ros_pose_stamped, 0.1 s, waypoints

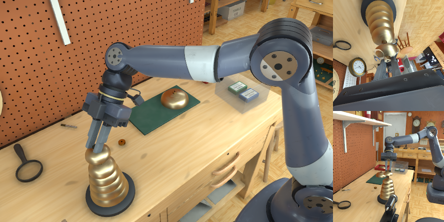R 462 377 235, -17 62 -77, -96 -28 -1, 17. Base. Camera 29 487 715, 58 -46 -67, -63 -77 -2
pose: {position: {x: 0.4621, y: 0.3774, z: 0.2352}, orientation: {x: -0.754, y: 0.562, z: 0.270, w: 0.208}}
gripper: {position: 0.0167}
base: {forward: 0.0000, left: 0.0000, turn_left: 0.000}

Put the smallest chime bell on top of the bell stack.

pose: {position: {x: 0.4621, y: 0.3772, z: 0.2310}, orientation: {x: -0.751, y: 0.564, z: 0.270, w: 0.210}}
gripper: {position: 0.0000}
